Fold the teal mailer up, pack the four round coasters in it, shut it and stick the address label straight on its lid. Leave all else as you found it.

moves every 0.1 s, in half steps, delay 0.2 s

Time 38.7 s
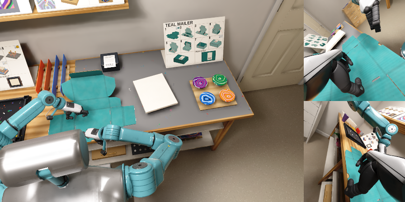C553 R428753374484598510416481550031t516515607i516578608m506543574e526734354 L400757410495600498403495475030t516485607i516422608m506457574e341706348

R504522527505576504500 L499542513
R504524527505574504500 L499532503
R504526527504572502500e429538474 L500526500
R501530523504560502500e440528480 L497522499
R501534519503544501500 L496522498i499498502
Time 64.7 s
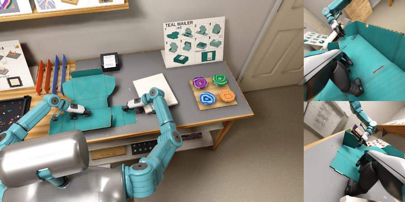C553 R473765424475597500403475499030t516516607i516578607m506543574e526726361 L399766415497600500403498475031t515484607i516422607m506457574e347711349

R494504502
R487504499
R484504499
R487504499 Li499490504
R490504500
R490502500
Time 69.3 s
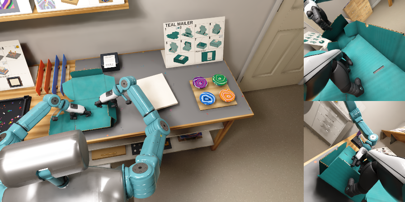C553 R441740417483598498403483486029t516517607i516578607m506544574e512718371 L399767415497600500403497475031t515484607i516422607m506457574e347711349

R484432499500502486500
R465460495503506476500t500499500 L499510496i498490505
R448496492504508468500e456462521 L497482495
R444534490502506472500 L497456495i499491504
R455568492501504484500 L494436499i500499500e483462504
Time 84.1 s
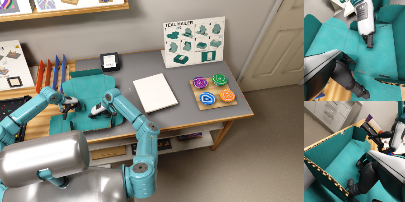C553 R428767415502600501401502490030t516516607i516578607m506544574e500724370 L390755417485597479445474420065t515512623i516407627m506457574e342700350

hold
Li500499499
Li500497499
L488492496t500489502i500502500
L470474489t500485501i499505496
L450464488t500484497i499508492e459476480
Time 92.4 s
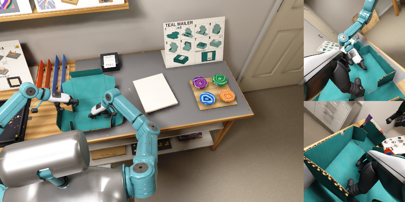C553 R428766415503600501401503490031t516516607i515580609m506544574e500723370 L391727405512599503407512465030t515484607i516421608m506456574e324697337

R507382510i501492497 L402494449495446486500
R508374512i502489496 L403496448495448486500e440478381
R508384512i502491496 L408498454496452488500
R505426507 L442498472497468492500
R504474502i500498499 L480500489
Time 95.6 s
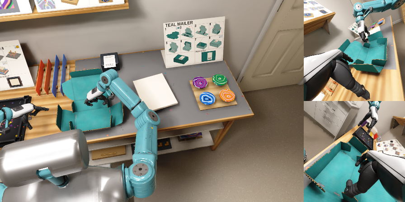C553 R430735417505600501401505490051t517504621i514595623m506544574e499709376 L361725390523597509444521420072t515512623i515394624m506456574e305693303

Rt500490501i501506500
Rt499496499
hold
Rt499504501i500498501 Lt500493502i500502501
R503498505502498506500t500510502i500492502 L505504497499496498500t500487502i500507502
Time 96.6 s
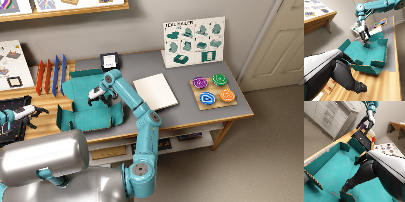C553 R432734420495600504401496486046t516505625i516588626m506544574e502710376 L365726388525596509450521416054t515500625i515407626m506456574e305693302

R511498512504494512500t500507500i500490500 L515510490498492497500t500500499i500501500m500501500
R511498512505494514500t500512500i500489500 L513512491498492497500t500497500i500504500m500501500
R510500510505492514500t500512500i500493500 L513514491t501483499i501517499m500500498
R508500512505492514500t500510500i500494500 L510516493499496498500t500498500i500501500m500499500
R509498513505494514500t499509500i499496500 L507520495499496498500t500505499i500495499
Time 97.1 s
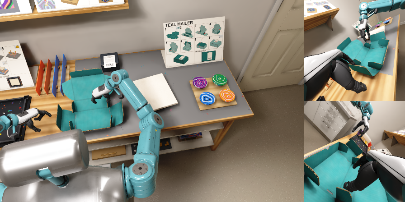C553 R434734423483598507403485479028t516516624i516573626m506544574e505712375 L369729385527596509456521413035t516488625i516419626m506457573e304693300

R512500514505494511500t500505499i500489498m500500499 L503522498
R512502514505494511500t500499500i500498500m500500501 L502522499
R511504516504494512500t500500499i500499500m500500501 L499522498t500502500
R511508519502496511500t500502500i500504500m500500501 L498522501
R509512520 L498522501
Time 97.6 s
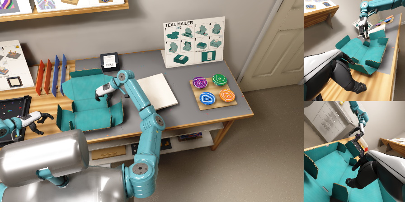C553 R436734427472596509407476474020t515520624i515568625m506543575e506713374 L369734385528596510458521412050t515497624i515410625m506456574e304695300

R506516520 L500522500
R506516520 L500522500
R506514520 L500522500
R506514520 L500520500
R505510511 L500512500
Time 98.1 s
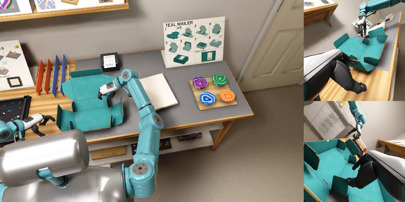C553 R438737432470595510407474473018t515523624i516570625m506543575e503712375 L369740385528596509458521412050t515497624i515409625m506456574e305696299

R502504503
L502502499
hold
hold
hold
hold
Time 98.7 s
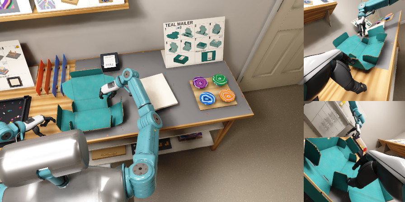C553 R439739434470595510407474473018t515523624i516570625m506543575e502711375 L369742385528596509458521412050t515497624i515409625m506456574e305697300

R500498500 L500498500
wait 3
R499514503t500504500i500497500
R501528504
R499534506t500504500
R499534506t500503500i500497500
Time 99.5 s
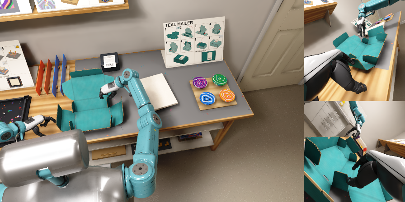C553 R439742434470595510407474473014t516527624i516568625m506543575e501711375 L369742385528596509458521412050t515497624i515409625m506456574e305697299

R499534506t499503500i499497500
R501532504t499503500i499497500
R499520503t500503500i500496500
Rt500503500i500496500
Rt500503500i500496500
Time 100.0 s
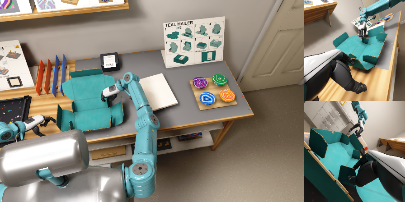C553 R439749435470595510407474473007t515531624i515563625m506543575e499713375 L369742385528596509458521412050t515497624i515409625m506456574e305697299

Rt500503500i500496500
Rt500503500i500496500
Rt500503500i501496500
Rt500503500i501496500
Rt500503500i501496500
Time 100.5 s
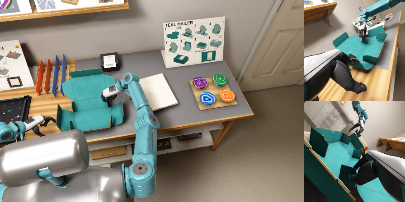C553 R439749435470595510407474473000t515535624i516557625m506543575e499712375 L369742385528596510458521412050t515497624i515409625m506456574e305697299

Rt500503500i500496500
Rt500503500i500496500
Rt500502500i500496500
Rt501513495i502486494m500500498
Rt503527487i505473485m500500497
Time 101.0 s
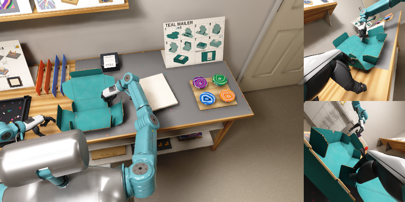C553 R439749435470595510407474473000t515537625i516554626m506543575e499712375 L369742385528596510458521412050t515497624i515409625m506456574e305697299

Rt505536480i508467478m500500497
Ri507468479m500500497
Ri507467479m500500497
Rm500500497
Rm500500497
hold
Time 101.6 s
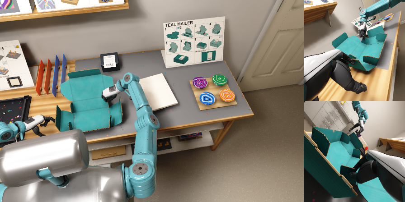C553 R439749435470595510407474473000t516541623i517552625m506544569e499713375 L369742385528596509458521412050t515497624i515410625m506456574e305697299

Rm500500497
hold
R501502494m500500497
R504504488
R506508481500502500500e533524487
R507510475501504497500m500501498
R508514470499506496500
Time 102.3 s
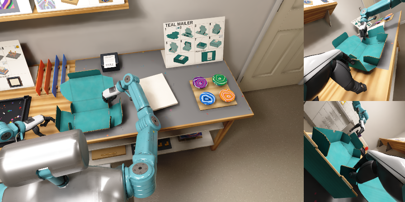C553 R439750433470595511407474474000t515541623i517552625m506544564e502715374 L369742385528596509458521412050t515497624i515410625m506456574e305697300

R509520467499506496500
R507526468501504494500 L500500500
R506530474500504493500
R505528482t506531483
R505524489498502497500
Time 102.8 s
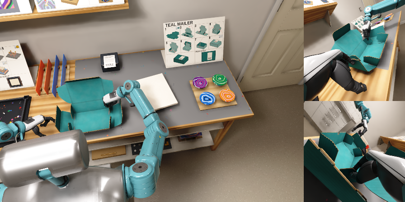C553 R441752425475596513405478478000t514542622i517552625m506545563e511722369 L369742384528596510458521412050t515497624i515410625m506456574e305697299

R502520496
hold
hold
R501516502 L497500492
L499500484500498500500
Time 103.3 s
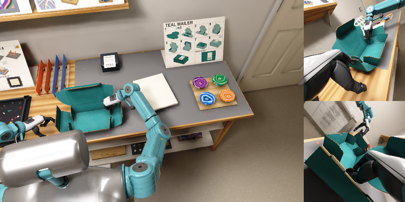C553 R442753424475596513405478478000t514542622i517552625m506545563e513724367 L369742384528596510458521412050t515497624i515410625m506456574e305697299

R501516502 L511504488501490502500
R500514500t508531483 L529506497504482502500
L544506501509470506500
L552504501511460509500
L554502501515454511500
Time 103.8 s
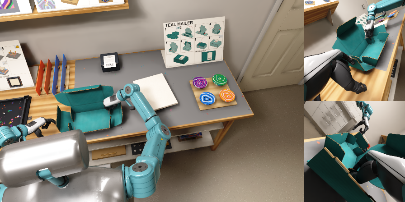C553 R442754424475596513405478478000t514542622i517552625m506545563e513724367 L375743382522596518472524407050t515497624i515410625m506456574e305699299

L558506506519444514500i500500501
L563510510523434516500
L570512513524430517500
L570512510521434517500
L559512508514454513500
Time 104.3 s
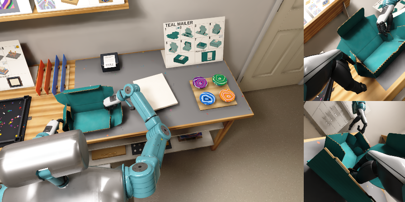C553 R442754424475596513405478478000t514542622i517552625m506545563e513724367 L390744385494591540519540411050t515497624i515409626m506456574e324724321

L541510506507476507500
L519506504502490503500
hold
hold
Rt509531483 Li501501499
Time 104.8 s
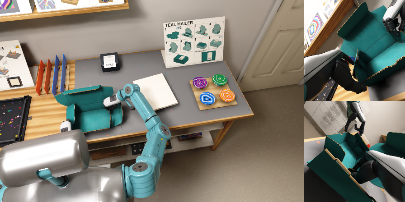C553 R442754424475596513405478478000t514542622i517552625m506545563e513724367 L397745386484589543533546417050t515497624i515409626m506456574e343733331

hold
L499504503
hold
L499504503
hold
Li500500501
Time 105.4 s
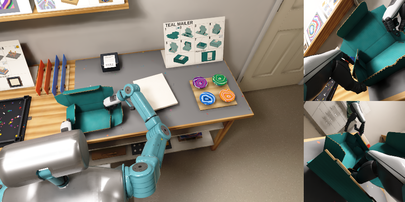C553 R442754424475596514405478478000t514542623i517552625m506545563e513724367 L397746386484589543532546417050t515497624i515409625m506456574e343733331

hold
hold
Li500501500
Lt500499500
L501502504503500501500t500493500i500505500
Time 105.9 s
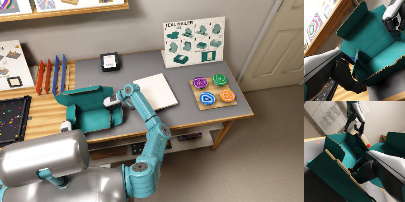C553 R442754424475596513405478478000t514542623i517552625m506545563e513724367 L397746386484589543532546417050t515497624i515409625m506456574e343733331

Rt510531483 L500502507509500503500t500488500i500511500
L500504507515498507500t500488500i500512500
L501504509518498509500t499502500i500512500e507518485
L502504511521498510500t500495500i501505500e510528476
L501504512523498509500m500500499e510528472
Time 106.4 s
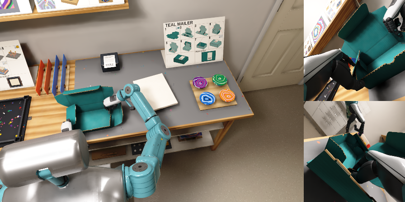C553 R442754424475596513405478478000t514542623i517552625m506545563e513724367 L397746388479582553531557424037t515489624i514420625m506456574e344735330

L500504510522498507500t501490500i501504500m500500498e507524475
L500504510519500506500i500506499e506518481
L500502507512500506500t501494499i500507499m500500498e505512489
L501502504t501494499i500507499
L502508503503504501500t501494499
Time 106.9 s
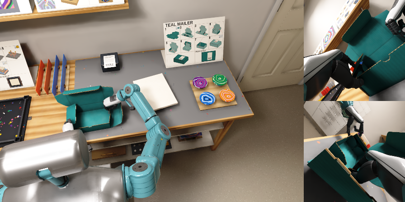C553 R442754424475596513405478478000t514542623i517552625m506545563e513724367 L397746390473572564527569433026t515482624i515425625m506456572e346740325

L507514503503512501500i501505500e488504482
L508522502503518501500t502495500i501505500
L507526503504520499500t502496500i501506499m500500499
L502526503506516501500i500505499
L501522504508514502500t502497500m500500498
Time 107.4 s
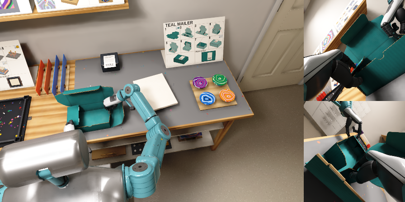C553 R442754424475596514405478478000t514542623i517552625m506545563e513724367 L398750390481570569519572433020t515477624i515429625m506456571e342740321

L499520503509508503500t501497500i500504500m500500498
Rt511531483i508466478 L499520503509504503500m500500497
L499516503t501499500i501503500m500500497
Lt501500501i501502500
L499506503500500500500t501502501i500501500m500500501
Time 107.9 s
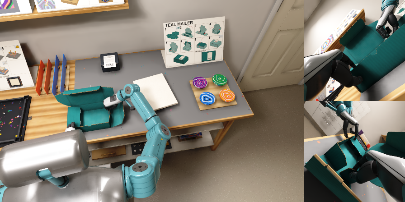C553 R442755424475596514405478478000t515542623i517552625m506545563e513724367 L399753391483564575514577437017t516474624i515429625m506456567e340740318

Li499500500
Lm500500503
Lt500502500
Li501500500m500500503
R500502500500500500500
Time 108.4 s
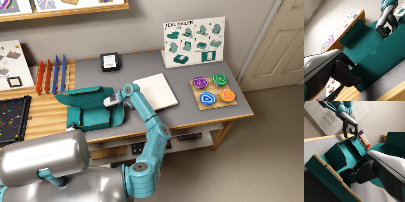C553 R442755424475596514405478478000t515542623i517552625m506545563e513724367 L399753391483564575514577438020t516477624i515428625m506456569e340740318

hold
Li500501500m500500501
R500504500
R500500500500500500500
hold
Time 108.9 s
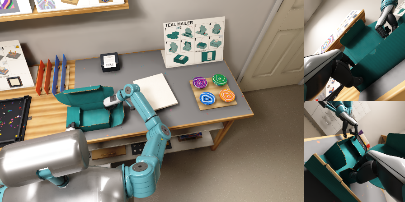C553 R442754424475596514405478478000t515542623i517552625m506545563e513724367 L399753391483564575514577438022t516478624i515427625m506456572e340740318

hold
hold
R500508500497500499500t510527486i507470482 L490506500
R500512500496500498500t505512495i503486494 L483512497i500501500
Rt500499500i500501500 L484516499i500501500
R501506502t500498500i500502500 L490520500t500501500i500501500
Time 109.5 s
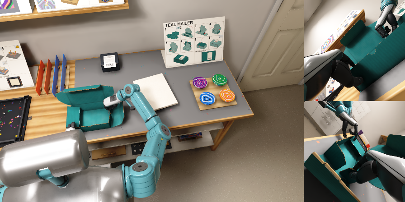C553 R442754424475596514405478479000t515542623i517552625m506545563e513724367 L398753391484564575514577438023t516478624i515425626m506456572e338740317

R501502502t499497500i498502500 L494518499t500503500i500502500
R500490500t500497500i499502500 Lt500504500i500503500
R501454494t500496500i499503500 L494512502t500504500i500504500
R504420485498500497500t501493501i499507500m500499505
R520418469494502480500m500499504 Li499507499
